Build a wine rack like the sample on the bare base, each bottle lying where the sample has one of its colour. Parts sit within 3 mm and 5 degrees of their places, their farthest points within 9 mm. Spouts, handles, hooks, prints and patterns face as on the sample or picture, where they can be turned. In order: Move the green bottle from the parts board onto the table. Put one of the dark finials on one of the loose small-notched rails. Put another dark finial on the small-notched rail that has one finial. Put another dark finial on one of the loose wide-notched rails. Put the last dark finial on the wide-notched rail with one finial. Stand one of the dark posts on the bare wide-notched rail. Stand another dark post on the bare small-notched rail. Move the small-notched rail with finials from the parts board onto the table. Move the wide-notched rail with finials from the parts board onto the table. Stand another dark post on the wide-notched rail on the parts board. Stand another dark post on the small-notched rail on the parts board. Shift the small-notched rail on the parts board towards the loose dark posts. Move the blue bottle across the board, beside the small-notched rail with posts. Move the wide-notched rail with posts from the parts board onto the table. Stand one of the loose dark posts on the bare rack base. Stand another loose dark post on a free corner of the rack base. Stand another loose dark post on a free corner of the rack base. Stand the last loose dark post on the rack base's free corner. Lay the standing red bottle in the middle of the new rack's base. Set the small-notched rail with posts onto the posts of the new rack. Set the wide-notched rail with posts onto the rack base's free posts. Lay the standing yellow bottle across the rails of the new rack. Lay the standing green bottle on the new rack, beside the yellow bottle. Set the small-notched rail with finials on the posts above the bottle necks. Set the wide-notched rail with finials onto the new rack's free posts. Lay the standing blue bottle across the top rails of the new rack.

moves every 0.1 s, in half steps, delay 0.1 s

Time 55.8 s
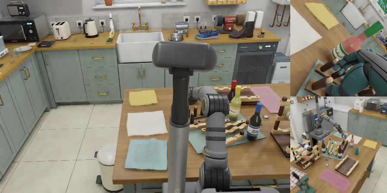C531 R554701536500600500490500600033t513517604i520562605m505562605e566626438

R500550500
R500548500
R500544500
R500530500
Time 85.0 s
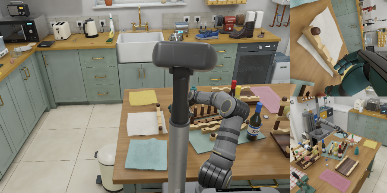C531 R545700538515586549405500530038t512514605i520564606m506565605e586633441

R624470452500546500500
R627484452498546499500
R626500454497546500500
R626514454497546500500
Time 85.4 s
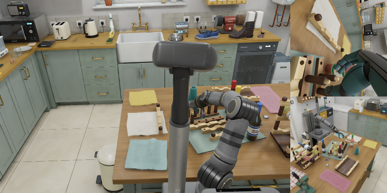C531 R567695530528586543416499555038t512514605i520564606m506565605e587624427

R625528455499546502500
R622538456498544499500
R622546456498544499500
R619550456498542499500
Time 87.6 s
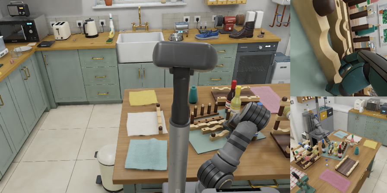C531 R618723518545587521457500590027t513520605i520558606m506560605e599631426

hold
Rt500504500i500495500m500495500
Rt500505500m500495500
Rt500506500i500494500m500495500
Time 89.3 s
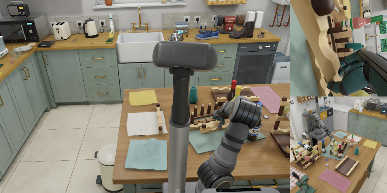C531 R598700513543586526448500585018t513524604i520555606m505555605e585618414

R397416509500474500500
R398414510500474500500
R398416514499474502500
R399418520499472502500
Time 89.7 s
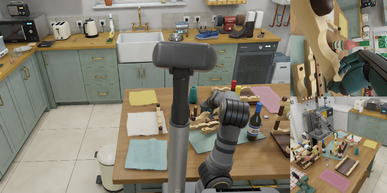C531 R578683515538586533434500575018t513524604i520555606m505555605e570614409

R398422531499468502500
R401424544500466500500
R406430557502464501500
R412438572502464501500
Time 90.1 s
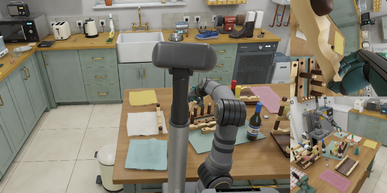C531 R562671520532587539422500562018t513524604i520555606m505555605e570614410

R417448583500462500500
R421458594500462500500
R426470597500460500500
R431484598502460501500
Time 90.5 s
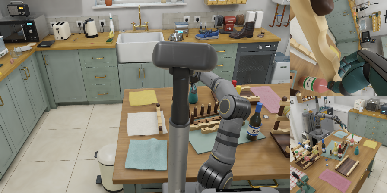C531 R547661535522587545410500543018t513524604i520555606m505555605e580621426

R439508589502462501500
R449532577502466501500
R462552559503472500500
R475562541503478500500
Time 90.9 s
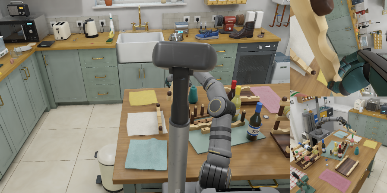C531 R535665551510587548402500519018t513524604i520555606m505555605e574640451

R485566524503484500500
R492564514502488501500
R498562506500492500500
R500560503500494500500
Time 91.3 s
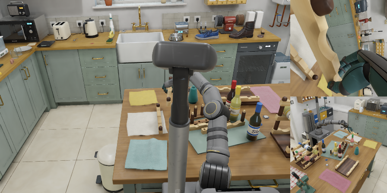C531 R532676554506587550401500511018t513524604i520555606m505555605e574645455

R500558500500494500500t501510497i500494498m500496498
R500558500
R503558500500496500500
R501558498500496500500
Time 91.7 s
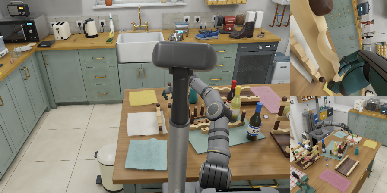C531 R532688554504587550400500508019t513524604i521554605m506555605e577648456

R501558498500494500500
R501558498500494500500
R503558500500494500500
R501560498
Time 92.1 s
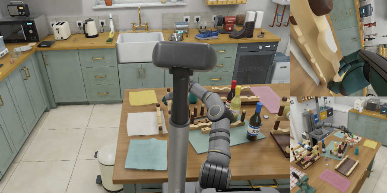C531 R532697554503587550400500505019t513524604i521554605m506555605e579651457

R501558498500496500500t502511497
R503558500500494500500t502513496i498494498m499495498
R503558500500494500500t502514496i498493498m499494498
R502558501500494500500t502514496i499492498
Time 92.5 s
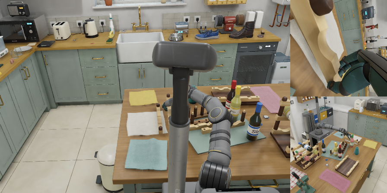C531 R532708554501587550400500502018t513524604i520555605m505555605e581655458

R500558500i499492498
R500556500500496500500
R501544498500496500500
hold
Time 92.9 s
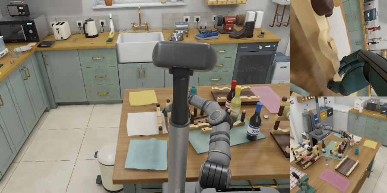C531 R532719554500587550400500499018t513524604i520555605m505555605e581662460

R501508498
hold
hold
hold
R502512501497498500500
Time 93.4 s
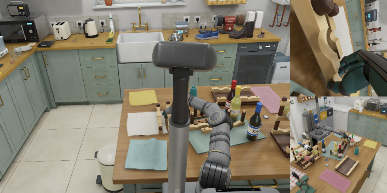C531 R532720554500587550400500498018t513524604i520555605m505555605e581662461

R502524501496494499500
R502526501
R500518500
R500510500
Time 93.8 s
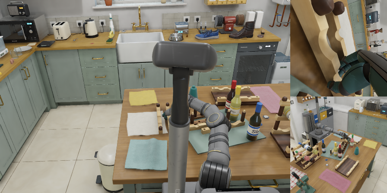C531 R532724554499588548400501496018t513524604i520555605m505555605e580665462

R501508498
hold
hold
hold
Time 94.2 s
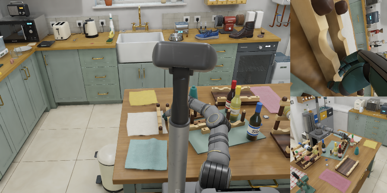C531 R532725554498588548400501496018t513524604i520555605m505555605e580666462

R502502501t500511497i499494498m500496499
Rt500504499i500498499m500499499
Rt500499500i500501500m500501500
Rt500499500i500501500m500501500
Rt500498500i500502500m500502500
Rt500498500i500503500m500503500
Rt500496500i500507500m500505500
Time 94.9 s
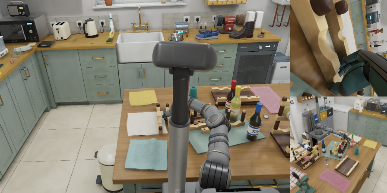C531 R533725554498588548400501496023t513521604i519556605m505557605e580667462

R500500500t500496500i500508500
Ri501507501
Ri501505501
R501496498i501504501
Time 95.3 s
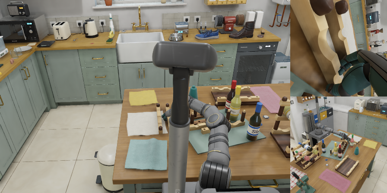C531 R533725554499588548400501496031t513518604i519562605m505561605e580666462

R501476486
R502452474500502500500i501502500
R510432465498514503500i500498500
R520432465492526507500
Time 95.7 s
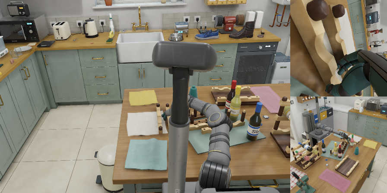C531 R533722553499588548400501496033t513517604i520565606m505561605e582663460

R529446474488536509500i500497500
R531462481487540511500
R534472488487542511500
R534476490489544512500
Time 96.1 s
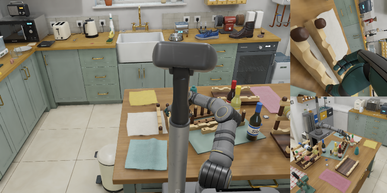C531 R537712548503590543401497515032t513517604i520562606m505561605e587651454

R535476493489544512500
R533478492489544512500
R533478492487544511500
R533478492487544511500
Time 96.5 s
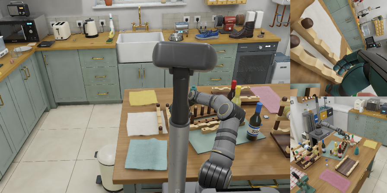C531 R544707546508594534411491544032t513517604i520562606m505561605e586641448

R535478493487544511500
R535478493489544512500
R535478493489544512500
R535476493489544512500
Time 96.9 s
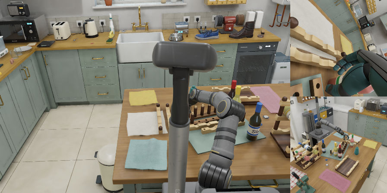C531 R549704544510596526424490564032t513517604i520562606m505561605e584636445

R535476493487542511500
R535478493487542511500
R535478493487544511500
R535478493489544512500
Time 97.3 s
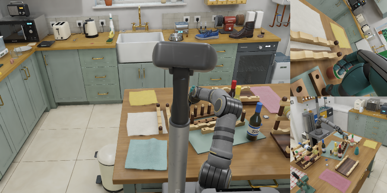C531 R556700543508599515447492584032t513517604i520562606m505561605e578630441

R535478493489544512500
R536478492487544511500
R536480492487544511500
R535484493488542509500
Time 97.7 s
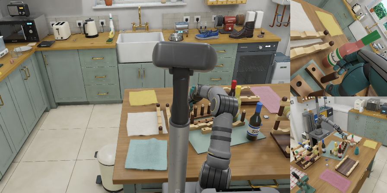C531 R561697541505600507469495595032t513517604i520562606m505561605e575628440

R526506495491532508500
R518526496494520505500
R510528497498510503500
hold
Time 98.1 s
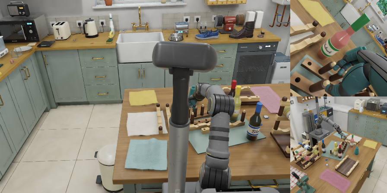C531 R566698540500600500490500599032t513517604i520562606m505561605e572627440

hold
hold
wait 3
R500502500
hold
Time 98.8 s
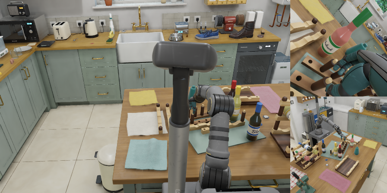C531 R566699540500600501491499600032t513517604i520562606m505561605e572627440

hold
R502500501
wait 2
R500516500498500499500
R501534498
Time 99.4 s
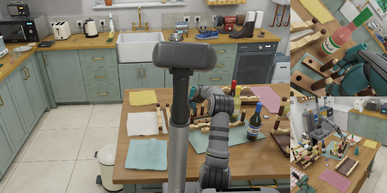C531 R566700540500600500491499600032t513517604i520562606m505561605e572628440

R501548498
R503550500
R502548501
R500544500
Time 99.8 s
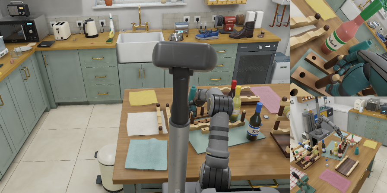C531 R566708540500600500491500600032t513517604i520562606m505561605e572630443

R500530500
hold
hold
Rt500503500i500496500m500498501
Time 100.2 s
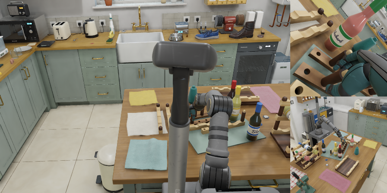C531 R566712540500600500491500600032t513517604i520562606m505561605e572631444

Rt500508500i500490500m500493501
Rt500511500i500493500m500489500
Rt500507500i500493499m500494499
Ri500495500m500494500
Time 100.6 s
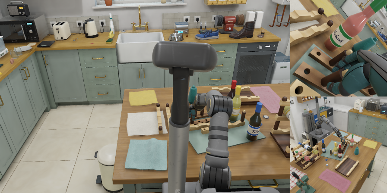C531 R566712540500600500491500600017t513524605i520554606m505554606e572631444

Rt500504499i499496499m500497499
Rt501510496i499495498m500495497
Rt501512496
R500496500t501513496i499494498m500494498
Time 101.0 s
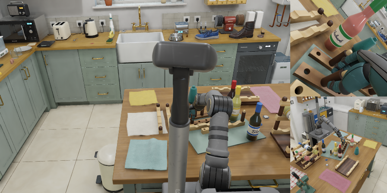C531 R566712540500600500491500600015t513525604i520552605m505553605e572631444

R500474500i499493499
R501450498m500493498
R507428490
R515424479
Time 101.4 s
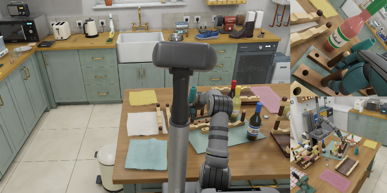C531 R566707540500600500491500600014t513525604i521551606m506553605e572629441

R536444452500498500500
R556472424
R567494405500496500500
R566508407t501514496i498493497m499493497
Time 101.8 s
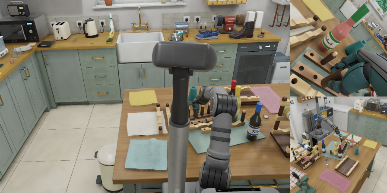C531 R573699531500600500490500599014t513525604i521551606m506552605e575622430

R547526433t501515495i498492497m499492497
R527538463t502517495i498491497m499491497
R509532487t501512497i499494498m500494498
hold
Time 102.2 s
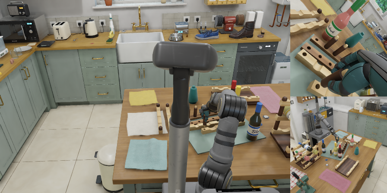C531 R581703520500600501489499599013t513525604i520551606m505552606e578620425

hold
hold
hold
R500504503
R500506503502500501500
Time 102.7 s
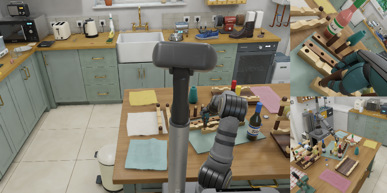C531 R581704520500600500489500599014t513525604i521551606m505552606e578620425

R500506503
R502504501
R502508501
R500512500
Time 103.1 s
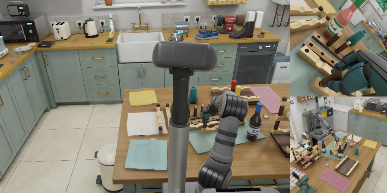C531 R581705520500600501489499599014t513525604i521551606m505552606e579621426

R500510500
hold
hold
R502512501t502515495i498493498m500493497
R502522501t503520493i498490497m500491496
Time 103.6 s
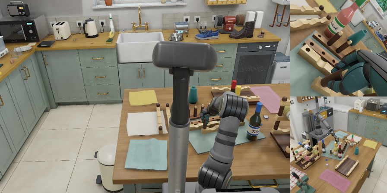C531 R581707520500600501489499599014t513525604i521551605m505552606e579621426

R502530501t503522492i498489496m499490495
R500532500t503525490i497487495m499488494
R500526500t503527489i497486495m499487494
Rt504529487i497486494m500487494
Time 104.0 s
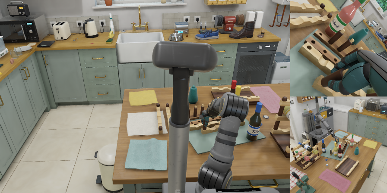C531 R581710520500600502489498599012t513526604i521550605m505551605e580622428

R500516500497500500500t504530486
Rt503528487i496486494
Rt503527488
Rt503526489i496487495m499487495
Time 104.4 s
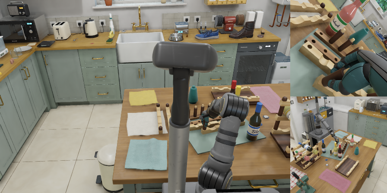C531 R581710520500600501489499599012t513526604i521550605m505551605e580622428

R500506500m500488495
R500500500m500488495
R502500501t503525490
R501500498t503524490i497487495
R505500486500494500500t502523491i497488495m500489495
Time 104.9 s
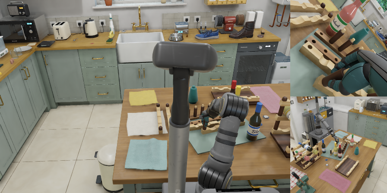C531 R581710520500600501489499599012t513526604i520551605m505552605e580622428

R509502474500486500500e529498477
R514502463500482500500t502520493i498489496m500490496
R517502460499480502500t502518493i498490496m500491496
R517502460499480502500t503521492i498489496m499490496
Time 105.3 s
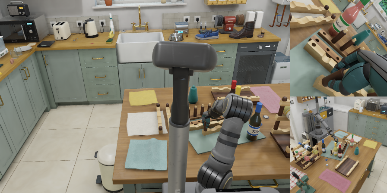C531 R582710517500600501483499598013t513526604i520551605m505552605e583622425

R516502465499482502500t503524491i497488496m499489495
R511500475500488500500t503526489i497486495m499487494
Rt504527488
Rt503523491i497487495m500488495
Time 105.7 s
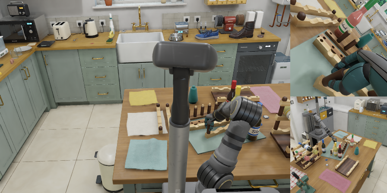C531 R585710510499600501472499596012t512527604i520551606m504552605e588621420

Rt502518494i498490496m501491496
hold
Rt502514496i499492498m500493498
R500502500t501505499i499498500m500498500
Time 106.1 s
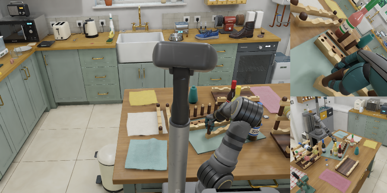C531 R585710510500600501472499596013t512526604i520551605m505552605e588621420

Rt500500499i499501500m499500500
Rt500499500i499502500m500501500
Rt500499500i499502500m500502500
Rt500498500i500502500m500503500
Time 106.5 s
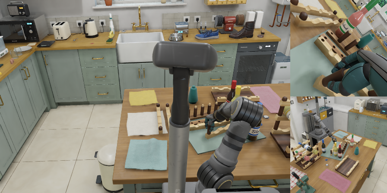C531 R585710510500600501472499596017t512523604i520553606m504554606e588621420

Rt500495499i500506499m500506499
Rt500494500i500507499m500507499
Rm501504500
Rt500498500m501502500
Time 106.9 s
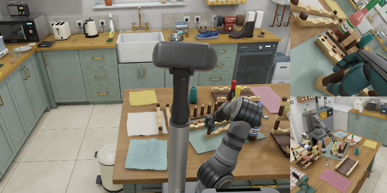C531 R585710510500600501472499596028t512519604i520559605m504560605e588621420

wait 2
R502496501
R502472501
R500446503t501499500i500501500m500501500
R496420509
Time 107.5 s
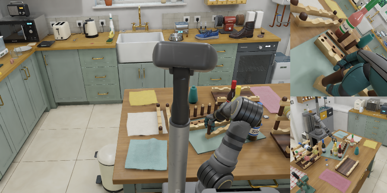C531 R585709510499600501472499596030t512518604i520561605m505561605e588621419

R487412525500502500500
R473430554497506500500
R457458585497512500500
R447482605500514500500
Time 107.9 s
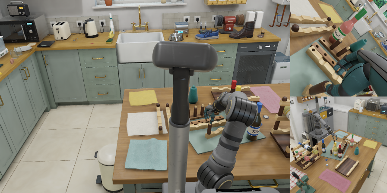C531 R583695514500600501473499596032t513517604i520562605m505562605e582618418

R443496615500514500500
R441502618501514498500
R441504618501516498500
R441506618501516498500
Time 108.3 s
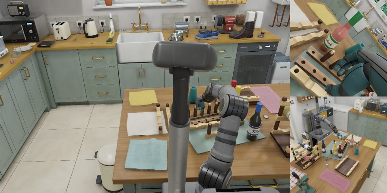C531 R573693532499600499481501598032t513517604i520562605m505562605e580624432

R444510610501514498500
R460526582501510498500
R476540549
R492534521
